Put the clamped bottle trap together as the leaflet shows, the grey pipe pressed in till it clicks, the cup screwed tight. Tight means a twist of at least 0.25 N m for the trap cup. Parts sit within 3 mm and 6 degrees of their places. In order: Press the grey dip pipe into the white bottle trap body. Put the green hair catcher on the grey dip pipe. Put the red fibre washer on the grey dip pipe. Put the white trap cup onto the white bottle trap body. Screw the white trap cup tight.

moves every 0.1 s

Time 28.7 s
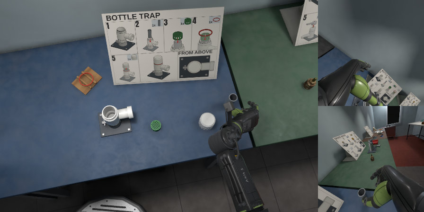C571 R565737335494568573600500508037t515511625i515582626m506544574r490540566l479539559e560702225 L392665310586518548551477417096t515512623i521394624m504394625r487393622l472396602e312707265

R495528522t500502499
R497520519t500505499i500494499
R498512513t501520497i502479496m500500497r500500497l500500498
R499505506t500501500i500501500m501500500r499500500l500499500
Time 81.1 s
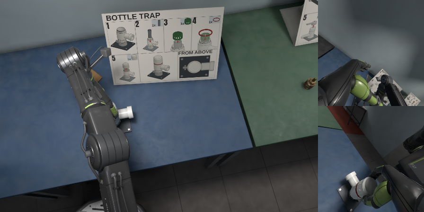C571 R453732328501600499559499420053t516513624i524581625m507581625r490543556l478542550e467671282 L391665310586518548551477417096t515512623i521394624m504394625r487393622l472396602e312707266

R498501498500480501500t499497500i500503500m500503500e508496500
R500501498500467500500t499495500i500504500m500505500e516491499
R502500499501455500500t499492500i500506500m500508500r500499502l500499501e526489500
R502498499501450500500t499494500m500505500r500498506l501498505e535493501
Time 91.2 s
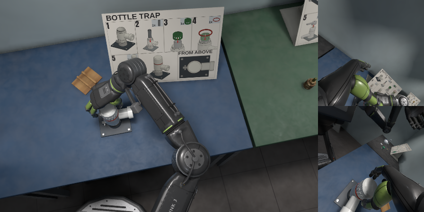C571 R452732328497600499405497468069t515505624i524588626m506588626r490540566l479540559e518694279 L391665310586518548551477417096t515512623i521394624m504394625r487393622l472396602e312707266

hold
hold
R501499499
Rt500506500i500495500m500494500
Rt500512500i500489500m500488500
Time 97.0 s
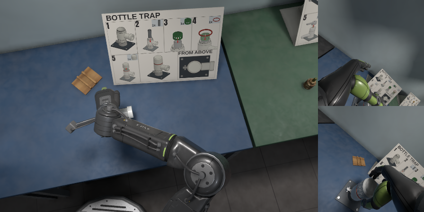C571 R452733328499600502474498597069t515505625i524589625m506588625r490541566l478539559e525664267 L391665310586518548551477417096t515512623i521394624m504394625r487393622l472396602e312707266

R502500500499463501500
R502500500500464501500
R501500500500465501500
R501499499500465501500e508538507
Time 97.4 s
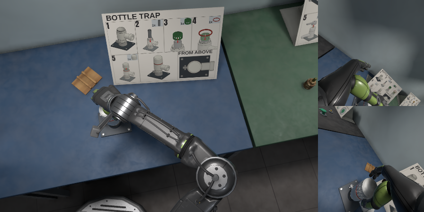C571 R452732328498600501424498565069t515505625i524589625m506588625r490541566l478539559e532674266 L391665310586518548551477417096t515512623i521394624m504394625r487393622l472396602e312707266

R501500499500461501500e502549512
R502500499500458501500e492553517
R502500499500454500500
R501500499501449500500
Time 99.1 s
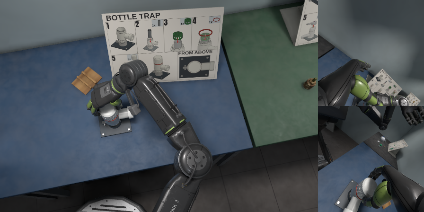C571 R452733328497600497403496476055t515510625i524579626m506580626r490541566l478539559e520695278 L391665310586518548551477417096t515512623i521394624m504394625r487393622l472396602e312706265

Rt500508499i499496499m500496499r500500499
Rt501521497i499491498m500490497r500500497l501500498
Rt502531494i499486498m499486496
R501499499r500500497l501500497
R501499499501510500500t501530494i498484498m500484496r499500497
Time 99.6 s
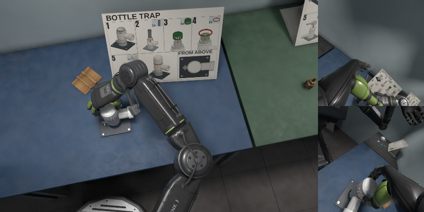C571 R452733328497600497403496476052t516512624i524579625m506579625r491541563l479539557e520695278 L391665310586518548551477417096t515512623i521394624m504394625r487393622l472396602e312706265

R501499499501531500500l500500498
R502499499500545500500r500500497l500500498e534492478
R502499499500547500500e529480478
R502500500500544500500t502530494r500501497l500501498
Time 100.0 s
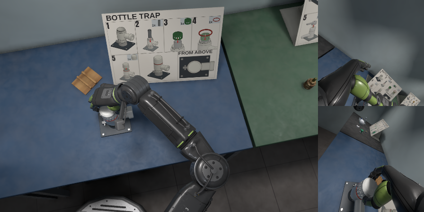C571 R452733328497600499403497523052t515512624i524578625m507579625r490540560l479539555e531691271 L391665310586518548551477417096t515512623i521394624m504394625r487393622l472396602e312707265

R501500500500542501500e512477487
R501500499501540500500r500501498l500501498
R501500499501539500500e496473497
R501500499500539500500m499484496r500501498l500501498
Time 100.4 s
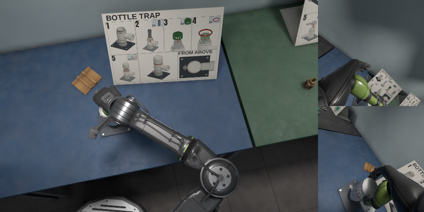C571 R452733328497600503438496579052t515512624i524578625m507579625r490541557l478541552e534681267 L391665310586518548551477417096t515512623i521394624m504394625r487393622l472396602e312707266

R501500499500540500500
R501500499500543500500
R501500499500548500500e467485518
R501500499500552500500
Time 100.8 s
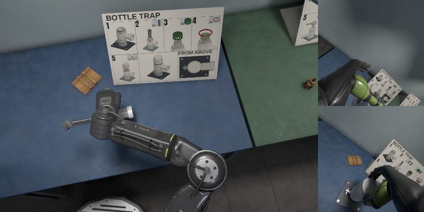C571 R452733328499600504497496600052t515512624i524578625m506579625r490542556l478541551e525674272 L391666310586518548551477417096t515512623i521394624m504394625r487393622l472396602e312707266

R500500498500554500500e453489522
R500500498500554500500
R500500498500554500500e450499518
R500500497500554500500e450500514
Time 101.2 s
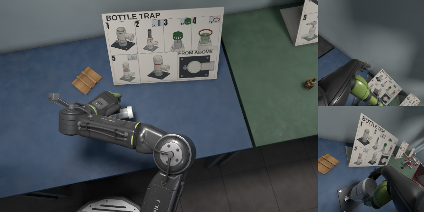C571 R452733328502600504570496572052t515512624i524578625m506579625r490542556l478541551e505671280 L391666310586518548551477417096t515512623i521394624m504394625r487393622l472396602e312707266

R499500497499553500500e448492508
R499500497499549500500e452489503
R499500497500540501500e462493501
R499499498500534501500
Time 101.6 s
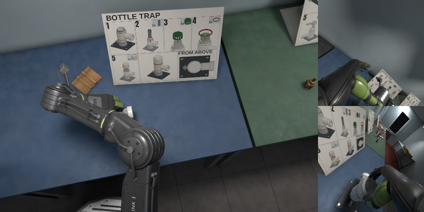C571 R453733328505600503599495515052t515512624i524578626m506579625r490542556l478541551e486668282 L391666310586518548551476417096t515512623i521394624m504394625r487393622l472396602e312706266

R499499498499532501500t504530494r499501500e481518506
R499500497499531501500e481516505
R501499498500497500500t511529494m498482495
Rt515529494
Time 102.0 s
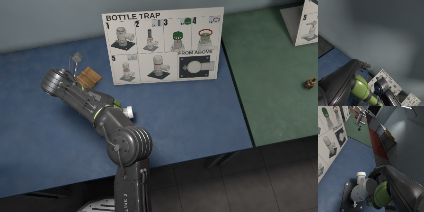C571 R453733329506600501598494482051t509513624i525577626m506580625r490543556l478541551e481671283 L391666310586518548551476417096t515512623i521394624m504394625r487393622l472396602e312706266

hold
hold
hold
Rt507526496i497487498m500486497
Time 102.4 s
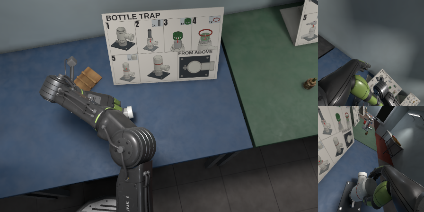C571 R453733328506600502599495489051t514512624i525578626m505579625r490543556l478541551e482670283 L391665310586518548551477417096t515512623i521394624m504394625r487393622l472396602e312707266

Rt503511499i499495499m500494499
Rt500499500i500501500m500501500
Rt501497500i500503500m500503500
Rt501496500i500504500m500504500
Rt502488500i499514500m500513500r500499502l500499503
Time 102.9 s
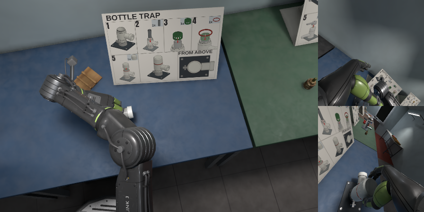C571 R453733329505600502599495489058t514509624i525581626m505583626r490543556l478541551e482670283 L391666310586518548551476417096t515512623i521394624m504394625r487393622l472396602e312707266

Rt501491500i499512500m501511500r500498506
Rt501495500i499507500m501506500r500499505l501498506
hold
R501498499r500500502l500500503
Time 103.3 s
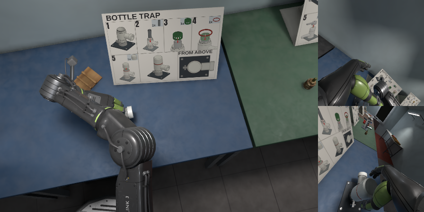C571 R453733329505600502599495488077t515501624i524592626m506592626r490541562l478539557e482670283 L391666310586518548551477417096t515512623i521394624m504394625r487393622l472396602e312707266

R501497499r500500502l500500502
R501490498r500500502
R501481497r500500502e498489496
R502473492504500501500t500501500r500500502l501500501e502475490
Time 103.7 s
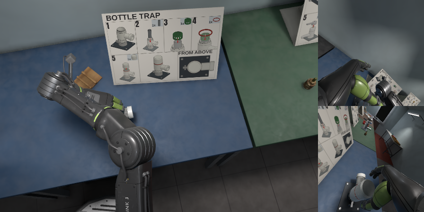C571 R453728328505600502599495488076t515501624i524592626m506592626r490541564l478539558e482668282 L391666310586518548551476417096t515512623i521394624m504394625r487393622l472396602e312707266

R504468484508500502500l501500501e508461482
R507465474512500503500r500499501e519457476
R509466467516500504500e523454469
R509469465517501504500r500499501e523458467
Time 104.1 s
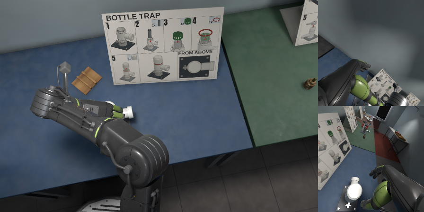C571 R455714318500597523599502488076t515502624i524592626m506592626r490540566l479539559e490650272 L391665310586518548551477417096t515512623i521394624m504394625r487393622l472396602e312707266

R508472467515501504500e518464467
R506478475512500503500e506466465
R504485483508500502500e493468464
R502491490504500501500e491479475
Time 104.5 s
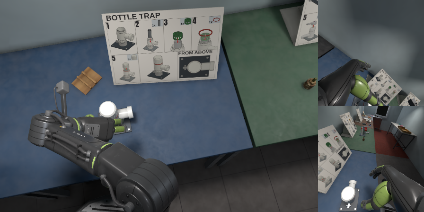C571 R457705309497592538599508489076t515502624i524592626m506592626r490540566l479539559e493634256 L391665310586518548551477417096t515512623i521394624m504394625r487393622l472396602e312707266

Re495492490
hold
hold
hold
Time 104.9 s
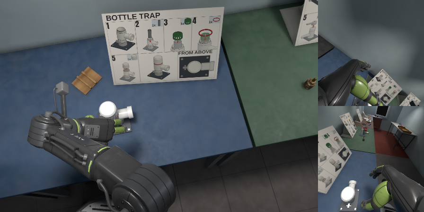C571 R457705309497592538599508489076t515502624i524592626m506592626r490540566l479539559e492632254 L391666310586518548551476417096t515512623i521394624m504394625r487393622l472396602e312707266

hold
hold
hold
hold
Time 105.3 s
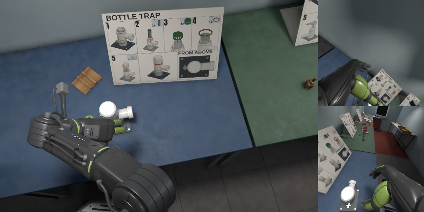C571 R457705309497592538599508489076t515502624i524592626m506592626r490540566l479539559e492632254 L391665310586518548551477417096t515512623i521394624m504394625r487393622l472396602e312707266

hold
hold
hold
hold
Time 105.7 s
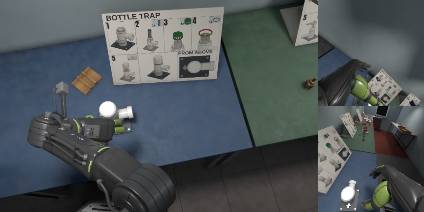C571 R457705309497592538599508489076t515502624i524592626m506592626r490540566l479539559e492632254 L391666310586518548551477417096t515512623i521394624m504394625r487393622l472396602e312707266

hold
hold
hold
hold
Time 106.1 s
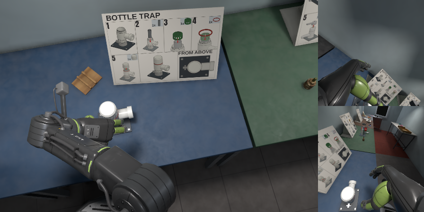C571 R457705309497592538599508489076t515502624i524592626m506592626r490540566l479539559e492632254 L391666310586518548551477417096t515512623i521394624m504394625r487393622l472396602e312707266

done
